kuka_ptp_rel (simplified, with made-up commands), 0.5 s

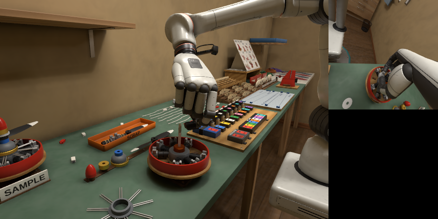R joints -31 8 97 1 107 -153, 379 327 122, 5 5 -100, -80 60 -1, 6, tips 25 47 154, 26 84 156, 9 64 89, -14 61 80, -31 60 72. Torso joints 327. Base. Camera 111 821 334, 59 -76 -29, -79 -62 1

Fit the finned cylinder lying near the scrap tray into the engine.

PTP_REL {A1 -1.24, A2 0.39, A3 3.04, A4 0.36, A5 -1.86, A6 -3.04}
GRIP(0.0)
